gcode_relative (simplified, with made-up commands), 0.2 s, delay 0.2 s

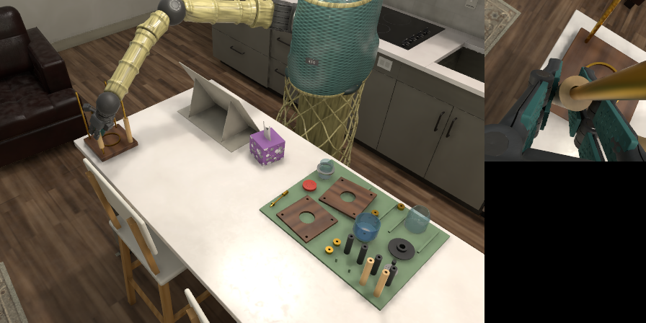R 893 -673 147, -7 -55 -83, -99 11 1, 19. Base. Camera 1836 508 1250, -65 -34 -67, -47 88 1

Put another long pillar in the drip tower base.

G91 G1 X0.0 Y-0.1 Z-9.7 A0.0 B0.0 C0.0 S0.0
